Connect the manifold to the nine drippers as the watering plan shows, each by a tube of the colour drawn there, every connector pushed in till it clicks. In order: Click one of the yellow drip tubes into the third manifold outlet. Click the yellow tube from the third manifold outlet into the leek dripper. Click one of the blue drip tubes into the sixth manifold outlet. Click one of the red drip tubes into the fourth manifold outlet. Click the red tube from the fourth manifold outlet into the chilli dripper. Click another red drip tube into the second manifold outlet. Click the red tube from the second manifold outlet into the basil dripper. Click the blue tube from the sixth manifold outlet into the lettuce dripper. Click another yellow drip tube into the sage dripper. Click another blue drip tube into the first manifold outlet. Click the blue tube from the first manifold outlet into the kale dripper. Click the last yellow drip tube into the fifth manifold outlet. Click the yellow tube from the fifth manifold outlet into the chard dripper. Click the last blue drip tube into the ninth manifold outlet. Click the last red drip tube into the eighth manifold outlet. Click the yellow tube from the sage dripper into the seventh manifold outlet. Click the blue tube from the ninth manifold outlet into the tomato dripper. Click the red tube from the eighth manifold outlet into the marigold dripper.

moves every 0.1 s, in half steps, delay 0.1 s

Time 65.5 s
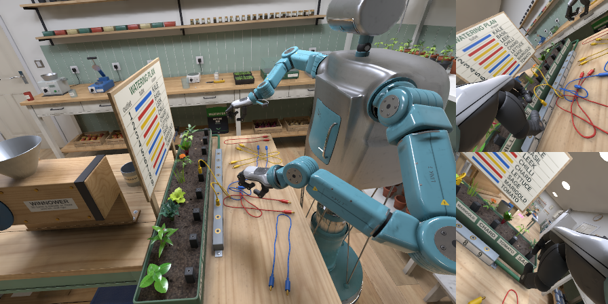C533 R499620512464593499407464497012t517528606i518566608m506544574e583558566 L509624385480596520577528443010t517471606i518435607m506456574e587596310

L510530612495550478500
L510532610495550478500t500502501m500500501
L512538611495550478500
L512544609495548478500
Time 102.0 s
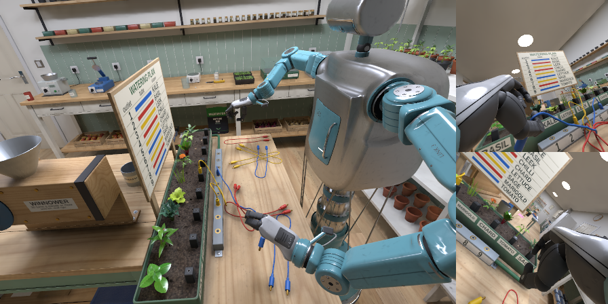C533 R499620512464593499407464497012t517528606i518566608m506544574e583558566 L509625352449552568565575492012t517473606i517434607m506457574e589566298

L526528549488520494500
L524528551488520494500
L524526555486522493500
L522524557486522493500t500499499
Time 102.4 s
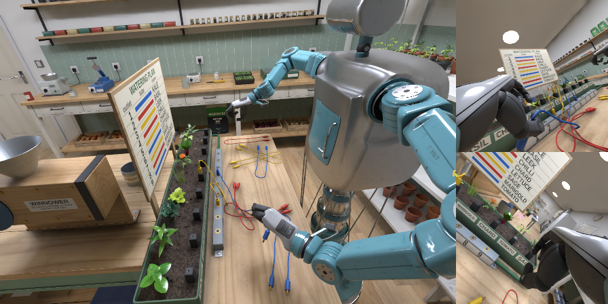C533 R499620512464593499407464497012t517528606i518566608m506544574e583558566 L515631362461560570566571476012t517473606i517434607m506457574e588567299

L518522557486522491500
L516522557486524491500t500499500
L516522557486524491500
L516522559486524491500
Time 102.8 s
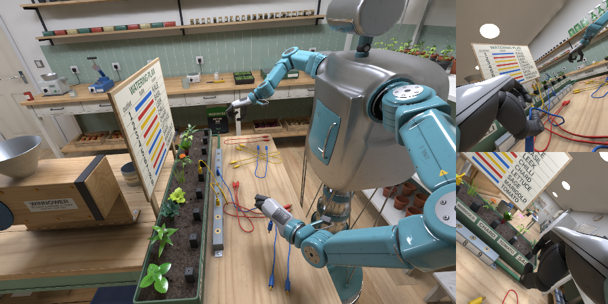C533 R499620512464593499407464497012t517528606i518566608m506544574e583558566 L520637375477569569564564458011t517472606i517434607m506457574e583568300

L512520558484524493500
L510520560484522493500t500501500
L510520560486522491500
L510522562486522491500
